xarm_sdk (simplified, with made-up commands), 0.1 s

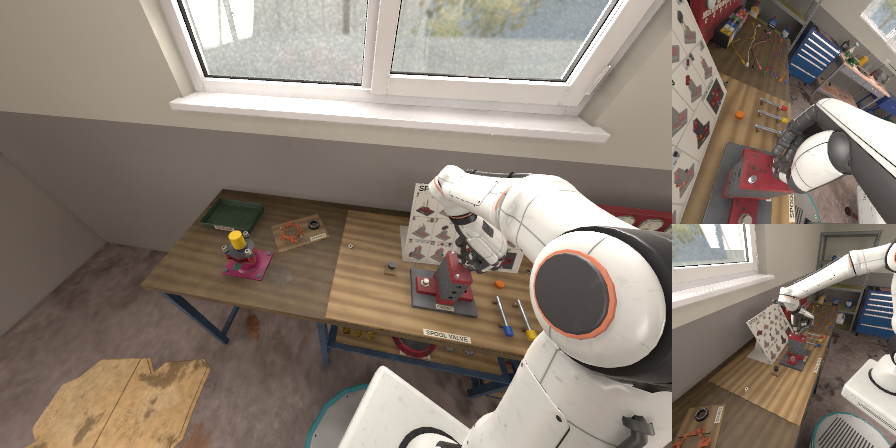R 563 96 219, 2 -1 -100, 10 -100 1, 6, tips 22 54 175, 34 80 177, 9 81 177, -14 58 84, -30 58 76. Base. Camera 7 204 807, 56 39 -73, 58 -82 0
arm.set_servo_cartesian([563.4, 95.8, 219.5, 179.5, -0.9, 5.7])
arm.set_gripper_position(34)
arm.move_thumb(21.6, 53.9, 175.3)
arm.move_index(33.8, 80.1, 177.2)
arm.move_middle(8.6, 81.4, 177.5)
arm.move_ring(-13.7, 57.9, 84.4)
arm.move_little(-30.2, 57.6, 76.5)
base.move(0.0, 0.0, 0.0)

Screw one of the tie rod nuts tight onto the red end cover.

arm.set_servo_cartesian([565.5, 94.0, 220.4, 179.8, -0.5, -21.8])
arm.set_gripper_position(0)
arm.move_thumb(23.7, 77.7, 166.4)
arm.move_index(30.6, 67.5, 173.2)
arm.move_middle(7.7, 69.6, 172.4)
arm.move_ring(-14.7, 58.9, 80.4)
arm.move_little(-30.2, 58.6, 73.5)
